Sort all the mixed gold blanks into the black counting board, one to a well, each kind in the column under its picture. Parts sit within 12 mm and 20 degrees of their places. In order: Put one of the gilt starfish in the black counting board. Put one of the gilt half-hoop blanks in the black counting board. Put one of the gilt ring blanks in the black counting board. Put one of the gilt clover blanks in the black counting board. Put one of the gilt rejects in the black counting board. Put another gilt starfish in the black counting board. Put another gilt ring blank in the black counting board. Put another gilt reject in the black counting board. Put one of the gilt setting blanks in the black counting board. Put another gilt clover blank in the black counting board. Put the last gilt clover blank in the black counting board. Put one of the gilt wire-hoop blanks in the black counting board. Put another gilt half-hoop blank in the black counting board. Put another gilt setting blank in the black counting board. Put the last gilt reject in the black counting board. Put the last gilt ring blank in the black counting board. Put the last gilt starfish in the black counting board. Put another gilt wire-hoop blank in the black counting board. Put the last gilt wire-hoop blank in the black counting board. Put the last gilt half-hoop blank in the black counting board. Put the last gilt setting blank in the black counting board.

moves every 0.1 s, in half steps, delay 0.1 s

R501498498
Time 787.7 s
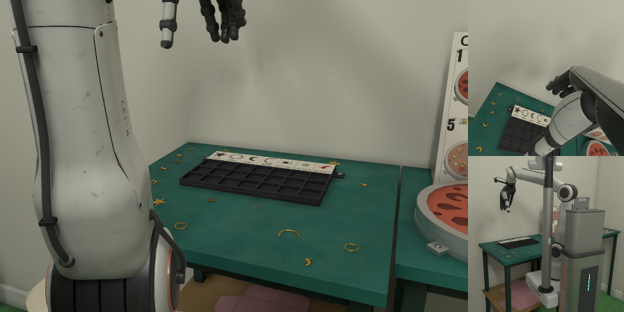C520 R478511462500600500556500583136t521485675i530648677m506649678r482650673l460647646e466477332

R501494498
R501480498e500482500
R502468499e500464500
R502464499e500460500
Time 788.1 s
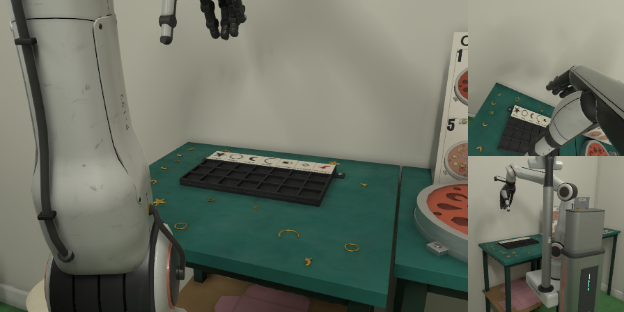C520 R478507462500600500556500583136t521485675i530648677m506649678r482650673l460647646e466476333

R501476498e500474500
hold
hold
hold
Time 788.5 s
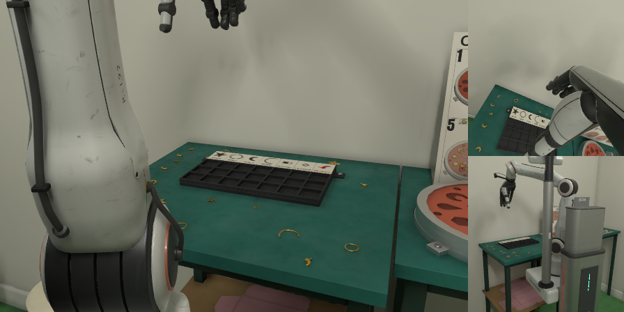C520 R478504462500600500556500583136t521485675i530648677m506649678r482650673l460647646e466470332

hold
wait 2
Ri498500500m500486500r500495501
Ri495500500m500451489r500467498l502482507
Ri493500499m502423457r502419471l506440504
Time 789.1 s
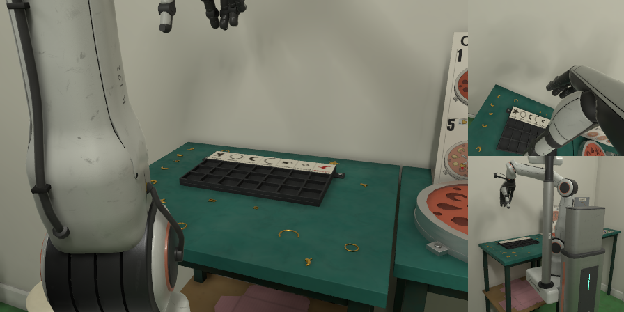C520 R478504462500600500556500583136t521485675i529648677m506640678r482646673l460646646e466470332

Ri494500499m503433436r503418436l510413472
Rm504466448r503450428l508433436
Rm501491475r501487452
Rm500498490r501499483l501498470
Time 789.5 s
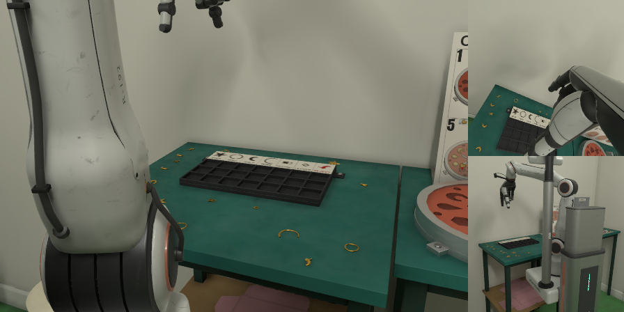C520 R478503462500600500556500583099t521484675i522648676m509562614r485557604l470553604e466470332

Rm500500493r500501496l500503492
Rr500501498l500501495
Rl500501496
hold
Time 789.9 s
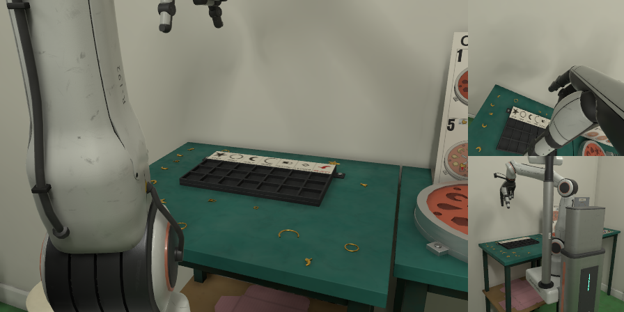C520 R478504462500600500556500583099t521484675i522648676m509562606r486557594l470556587e466470332

R506502498500498500500t500503501i500490502l501500498
R526522497501488502500t500509501i500484502
R545550497502476501500t500511501i500483501
R550584495503468503500t500512500i500487500
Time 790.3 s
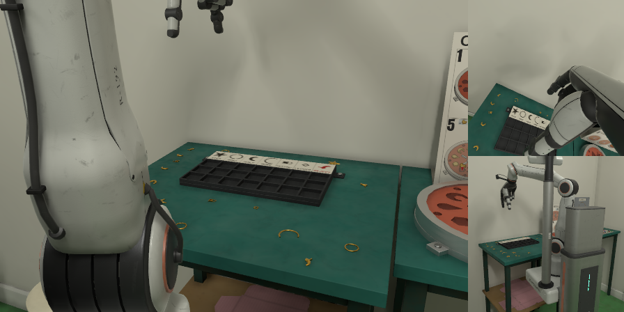C520 R483509462499600500548500588083t522493677i522632678m509562605r486557593l470556585e465470330

R544610495503462503500t500512500i500487500
R540624496505458503500t500513500i500486500
R536628495505458503500t500513500i500487498
R531624494503460505500t500512500i500487489
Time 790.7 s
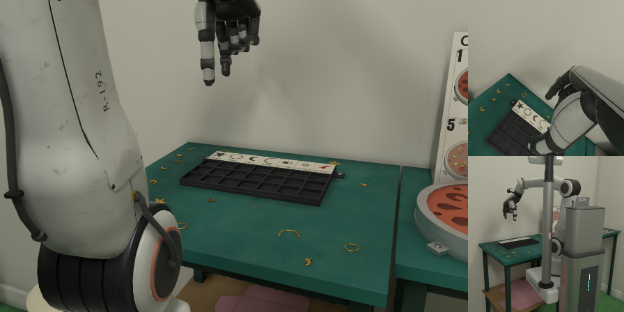C520 R491531461497600500522501597062t522506677i522617678m509562605r486557593l470556585e462471328

R528622495503460505500t500511500i501487481
R524622496503462503500t500510496i502489482
R522614496503464503500t500510490i502490490
R518592497503472503500t501511482i501490497
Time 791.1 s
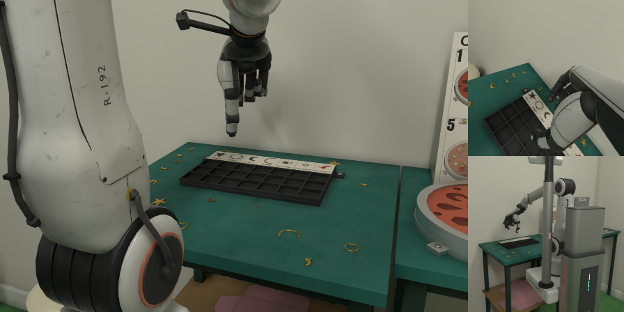C520 R496558461494600499493500600038t522521674i523600658m509562605r486557593l470556585e463470336

R512564497502480501500i500494500
R505532497t501508488i500495500
Rt502510495i501496500
Rt502510497
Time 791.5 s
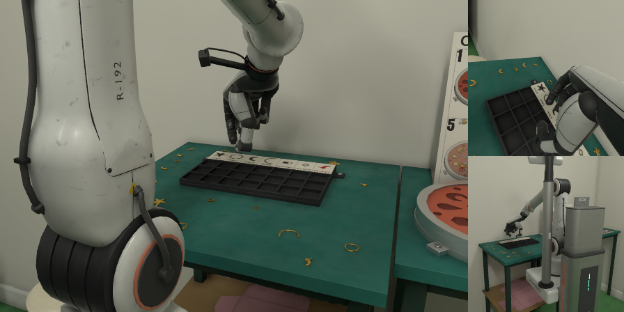C520 R498570460493600499480499598020t523535656i524591657m509562605r486557593l470556585e467470344

Rt501507499i500498500
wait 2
R499498498t500502500
hold
Rt500499500
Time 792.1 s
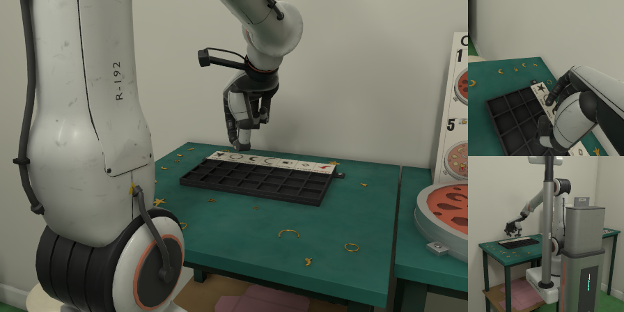C520 R498569460493600500480499598011t524543655i525590657m509562605r486557593l470556585e467470344

Rt500501499i501496498m500500499r500500499l500500499
Rt500501500i500499500m500500501r500500501l500499500
Rt500503499i500497499m500500499r501500500
Rt500501501i500501501m500500501r500500501 B497501500
Ri500501500l501500500 B486503500
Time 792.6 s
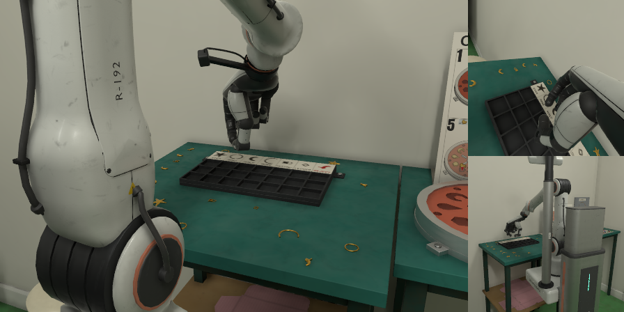C520 R498569460493600500480499598009t524544654i525588656m509562605r486557594l470555585e467470344

B472506500
B458508500
B449510500
R499498496 B444512500
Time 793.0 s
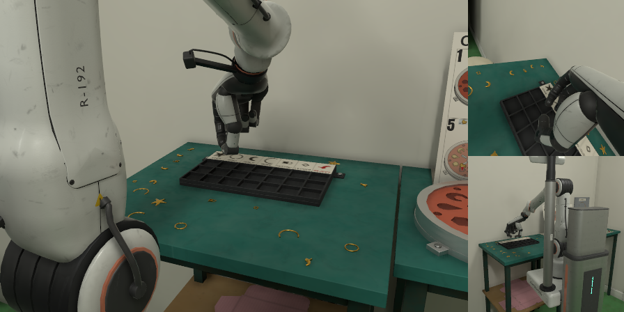C520 R490569453493600499480499598009t524544655i525589657m509562605r486557594l470555585e459470336

B444512500
B447511500
B453510500
B465507500
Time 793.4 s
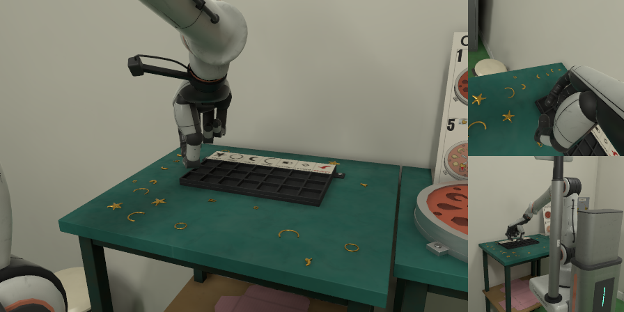C520 R470569433493600500480499598010t524544655i525589657m509562605r486557594l470555585e438470316

B479504500
hold
R502500501499498502500
hold
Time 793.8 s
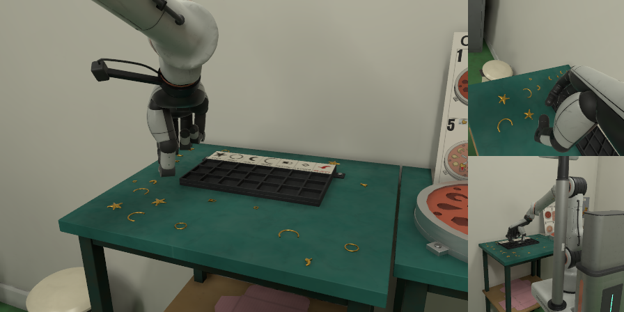C520 R464569427494600500480499598010t524544655i525589657m509562605r486557594l470555585e434470311

hold
hold
R499504498
R499516498
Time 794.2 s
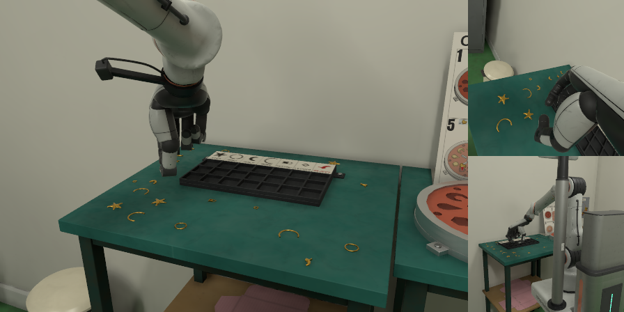C520 R464569428493600499479499598010t524544655i525589657m509562605r486557594l470555585e434470312

R498548499
R498572499
R499556498
R501518498
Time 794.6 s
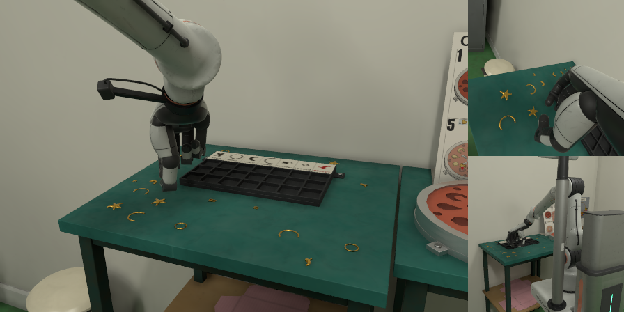C520 R464581428492600499479500598010t524544655i525589657m509562605r486557594l470555585e437470317

hold
R499498498
R498500499
R488508501
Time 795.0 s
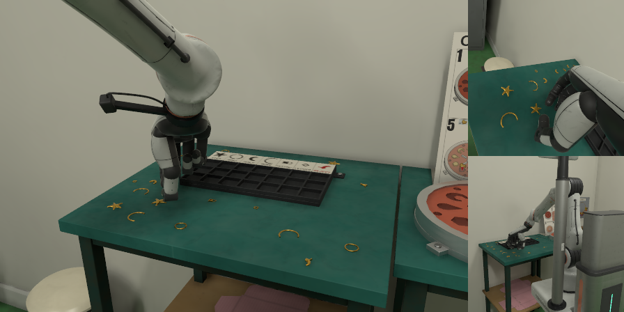C520 R464581428493600499479499598010t524544655i525589657m509562605r486557594l470555585e437470317

R478516502
R484516500
R496510499
R500504500
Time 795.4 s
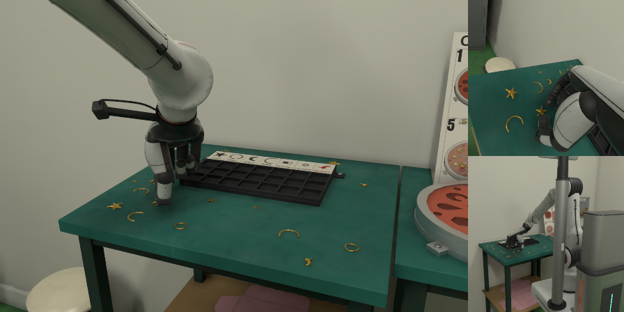C520 R461584428493600499479499598010t524544655i525589657m509562605r486557594l470555585e437470318

hold
R499498498
hold
hold
hold
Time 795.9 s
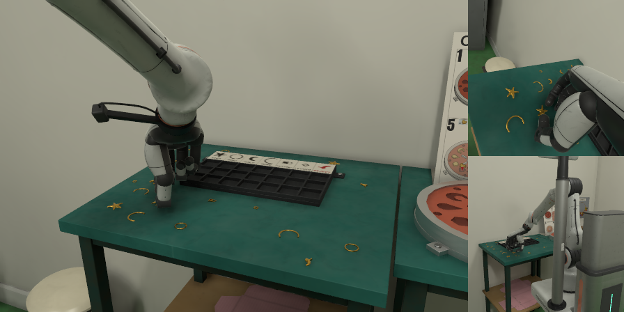C520 R461585429493600499479499598010t524544655i525589657m509562605r486557594l470555585e437470318

R499500498
R499502498
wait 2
R502500499
hold
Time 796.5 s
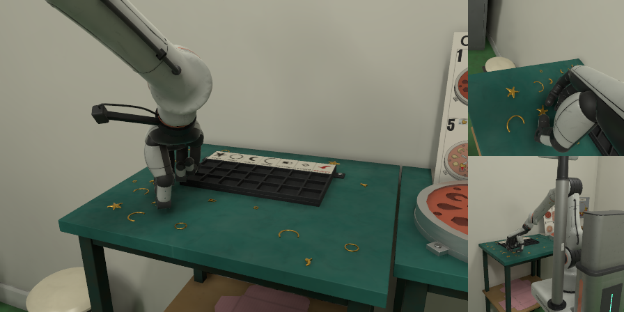C520 R461585429493600499479499598010t524544655i525589657m509562605r486557594l470555585e437470318

hold
R499498498
R499500498
R499502498
R499502498
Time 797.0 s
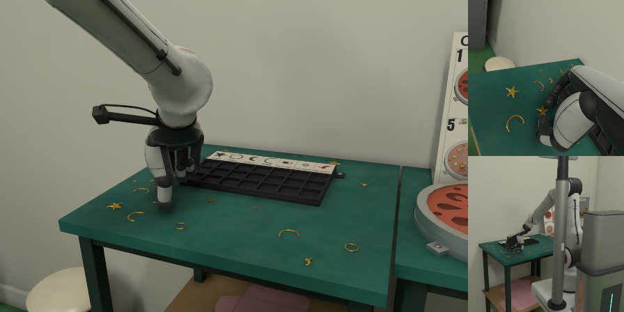C520 R461586429493600499479499598010t524544655i525589657m509562605r486557594l470555585e437470318

R499502498
hold
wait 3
R501500498
R499502498
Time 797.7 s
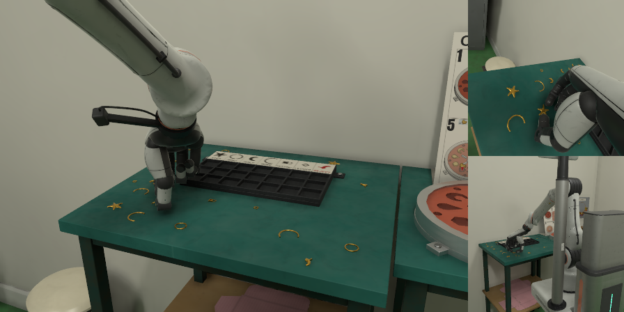C520 R461586429493600499479499598010t524544655i525589657m509562605r486557594l470555585e437470318

R499502498
R500502500
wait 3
Rt500505500i500495500
hold
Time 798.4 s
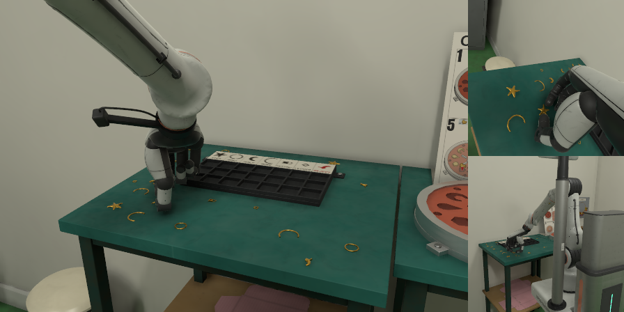C520 R461586429493600499479499598009t524545655i525589656m509562605r486557594l470555585e437470318

hold
Rt500503500i501495500
hold
Rt500502500i500496500
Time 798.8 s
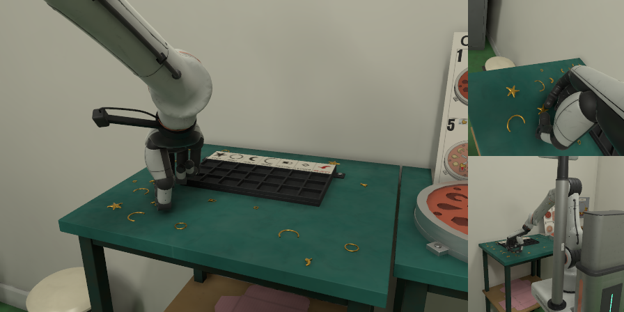C520 R461587429493600499479499598002t524550655i525584656m509562605r486557594l470555585e437470319

R501502498t500503500i500496500
Rt500503500i500496500
Rt500503500i501496500
R499502498t500500499i500499499m500500499r500500499l500500499
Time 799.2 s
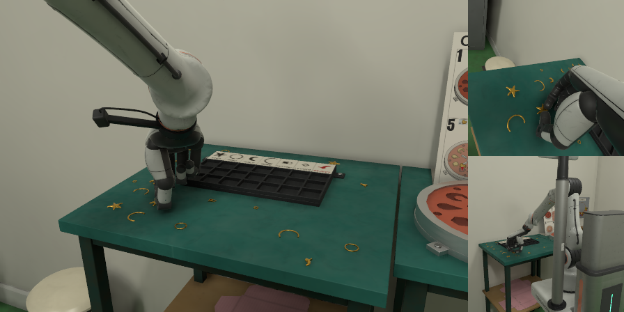C520 R461586429493600499479499598000t524552655i526580657m509561605r486557594l470555585e437470319

Rt500502499i500498499m500500496r500500496l500501497
Rm500499495l501500496
R499500498t500503499i500497499m500500495r500500496l501501496
Rm500500495r500500496l501501496
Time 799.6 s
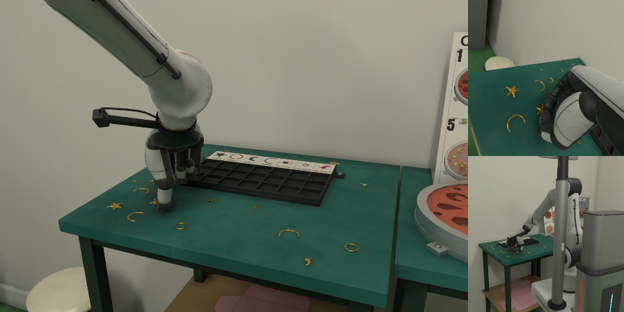C520 R461587429493600499479499598000t524552654i526579656m509561601r486557590l470556581e437470319

hold
Rm500500496r500501496l500501497
hold
R499494498
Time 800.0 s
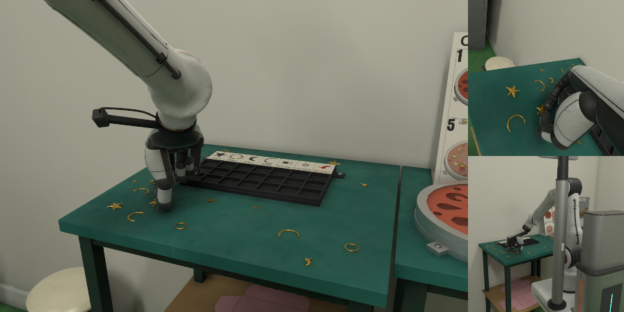C520 R461587429493600499479499598000t524552654i526579656m509562596r486558586l470557577e437470319

R501488498m500501499r500501499
R508478508502502499500m500501500
R519470524502506499500
R535472547500508500500m500500501r499501501
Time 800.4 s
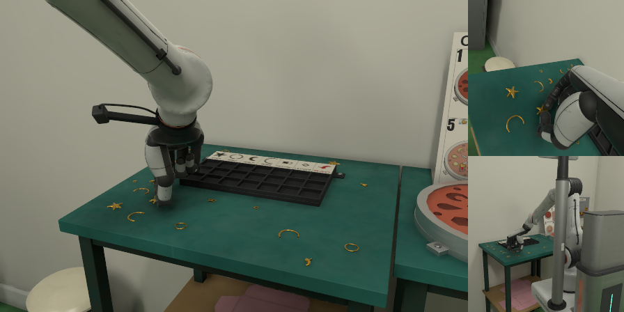C520 R461584429493600500480499598000t524552654i526579656m509562595r486558584l470557577e437470318

R550486572498510501500l500500501
R556496589500510500500
R553498592502510499500t501502499m500500501
R543498580501510498500
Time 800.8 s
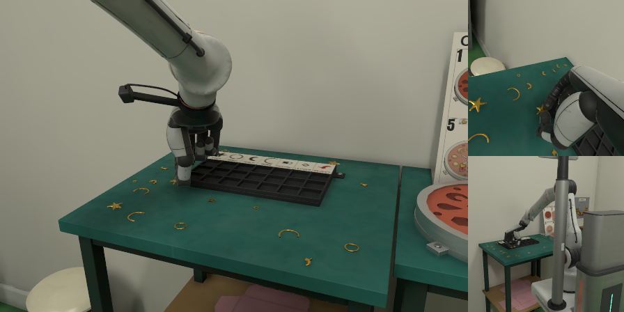C520 R471581444492600499487500599000t524552654i526579656m509562595r486559585l469557577e443473329

R533498564503510497500
R523496550504510499500
R518496537504510499500
R510500522
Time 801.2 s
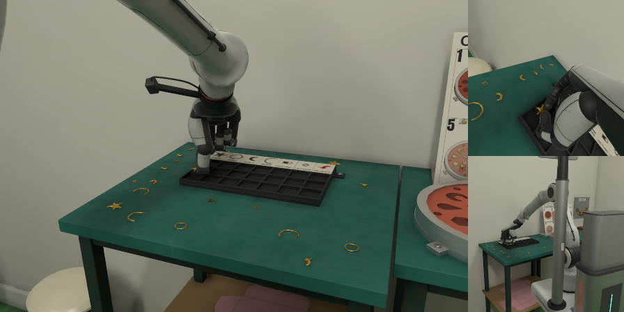C520 R479581460492600499495500600000t524552655i526579656m509562596r485559585l469557577e449478342

R504504509503504497500
R500506500
R499502498502500499500
hold
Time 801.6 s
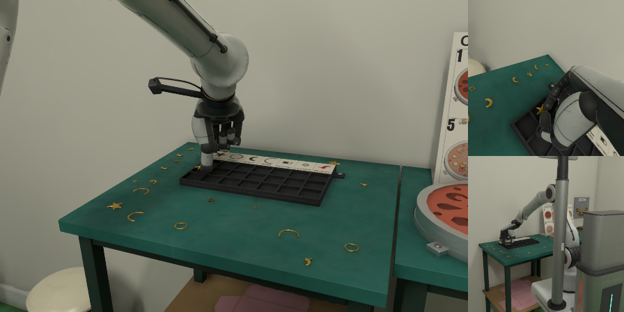C520 R480582462493600500497499600000t524552655i526579656m509562596r485559585l469557577e449478343

R501498498
hold
hold
R503498497i500499499
Rt500501500i500499500
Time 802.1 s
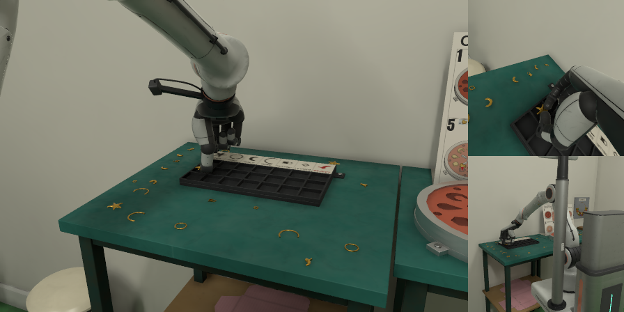C520 R481582462493600501497499600000t524552654i526579656m509562596r486559585l469557577e450478343

R503496497t500499500i500501500
Rt500498500
Rt500497500i500502500
Rt500496500i499505500m500500501r500500501l500500501
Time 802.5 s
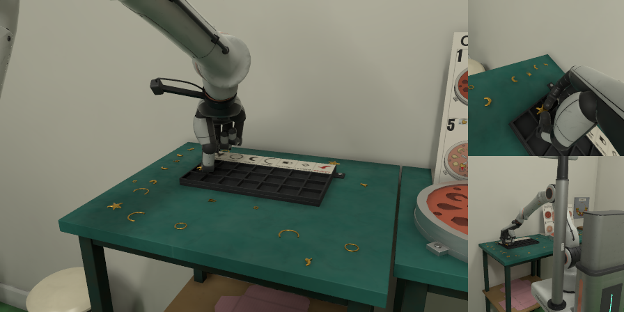C520 R481582462493600501497499600000t524550655i526580656m509562596r485559585l469557577e450478343

R499496498t500492500i499510500m500500503r500500503l501499503
Rt500494500l501498504
Rm499500503r500500503l501498504
Rm499500506r500500503l501499503
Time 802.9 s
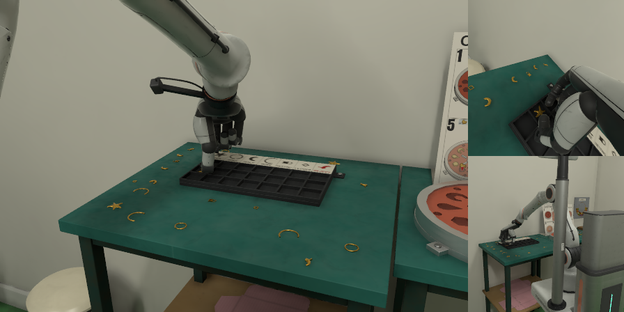C520 R481582462493600501497499600011t524543655i525590656m509562599r486559589l469555581e450478343

Rt500502500i500498500m500500506r500500503l501500503
R499492498m500500503
R495486495500498500500m500500502r500499502
R470486487500482500500t500501500
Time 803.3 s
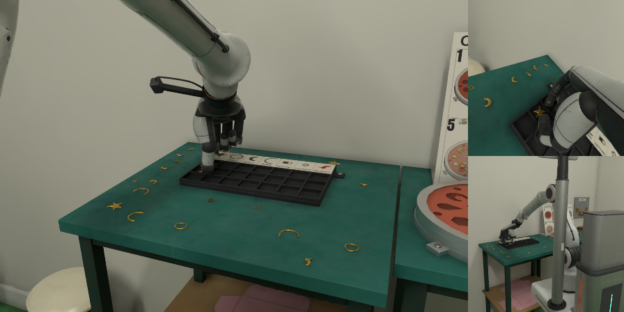C520 R480580462493600501496499600009t524545655i525588656m509562604r486559592l470555584e449478342

R439494479500464500500
R412502473500448500500r500499501
R401504470500438500500
R414504473501442502500
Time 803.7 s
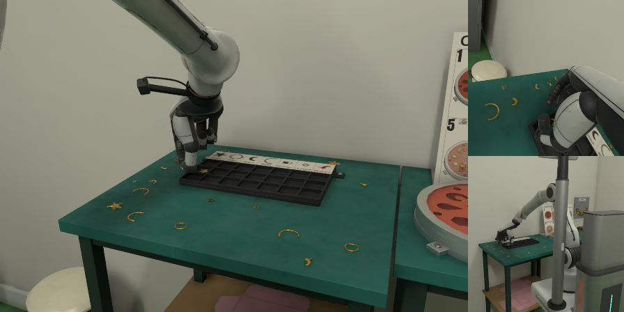C520 R466580458494600499467499594008t524545655i525588657m509562605r486557593l470555584e448477341

R439502479499454502500
R470510489499476502500
R490518494
R499512496
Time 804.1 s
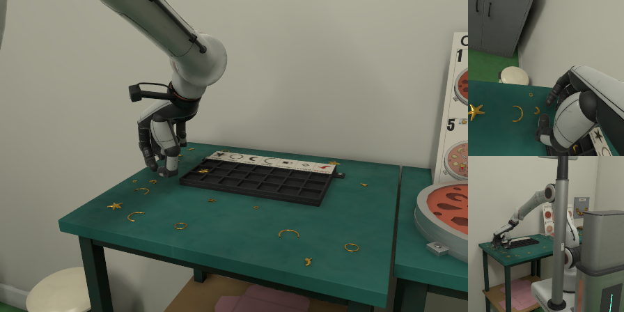C520 R455582454495600498443499582008t524545655i525588657m509562605r486557594l470555584e446478343

R501504498499500502500
hold
R499498498
R497498497
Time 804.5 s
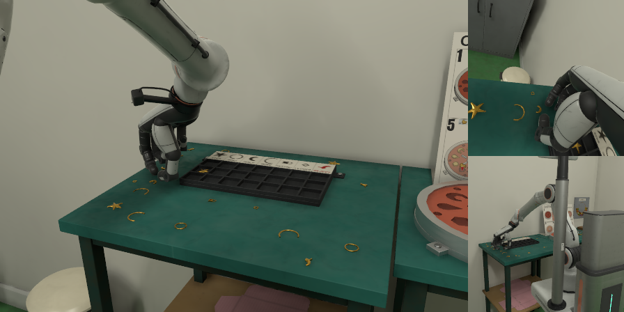C520 R455584454494600497443499582008t524545655i525588657m509562605r486557594l470555584e447478344

R490504492500492500500
R480510489501486502500
R485512489501490502500
R494510493500496500500
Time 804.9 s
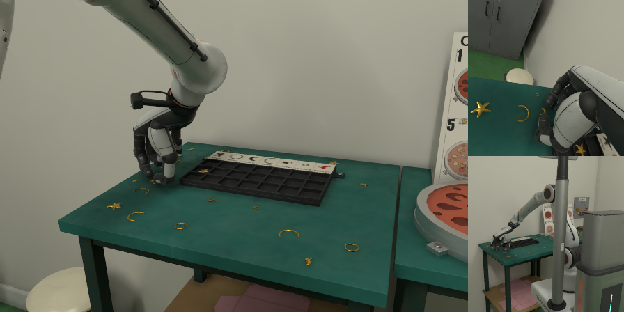C520 R452586453494600496437499578008t524545655i525588657m509562605r486557594l470555584e447479345

hold
hold
R501500498t500502500i500498500
Rt500504500i500495500
R501502498t500504500
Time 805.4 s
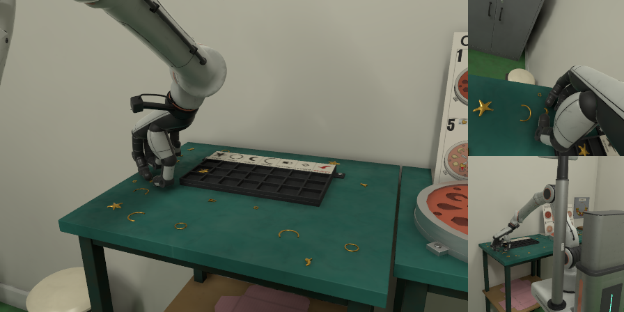C520 R452587453494600496437499578007t524546654i525587656m509562605r486557594l470555584e447479346

Rt500503500i500496500
Rt500503500i500496500
Ri500496500
Rt500503500i500496500
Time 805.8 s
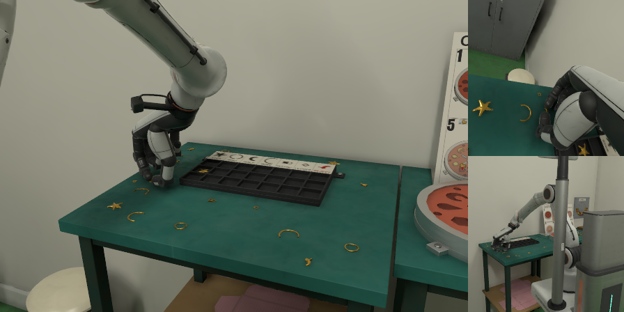C520 R452587453494600496437499578000t524550655i526583656m509562605r486557594l470555584e447479346

Rt500500499i500499500
Rt500502498i500497498m500500496r500501497l500501497
Rr500500496l501500496
R499500496t501504499i501497499m500500495r500500496l501501496
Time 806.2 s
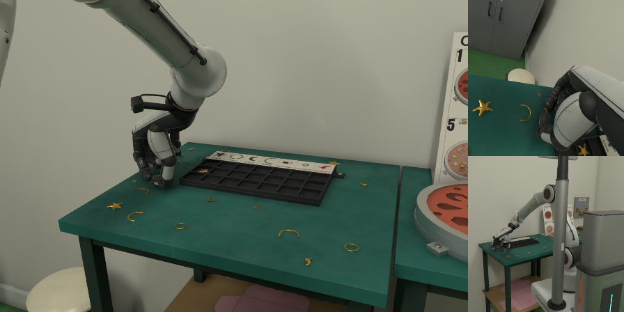C520 R452587453494600496437499578001t524550654i526582656m509562602r486558591l470556582e447479346

Rm500500495r500500496l501501496
Rr500500496
Rt500503499m500500496r500501496l500501497
Rm500500496r500501496l500501497
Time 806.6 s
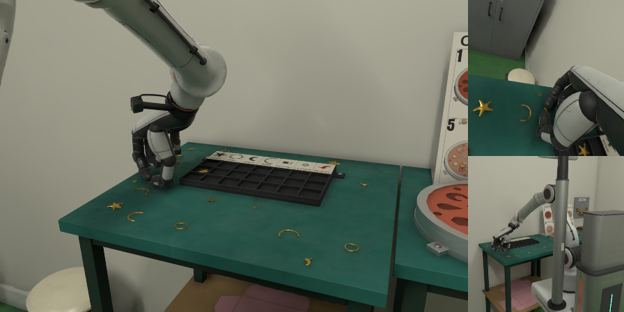C520 R452587453494600496437499578000t525550654i526582656m509562597r486557586l470557578e447479346

R499496498
R499492498m500501497r500501497l500501497
R501484496500502500500
R511478479500510500500i500496499m500501498r499502498
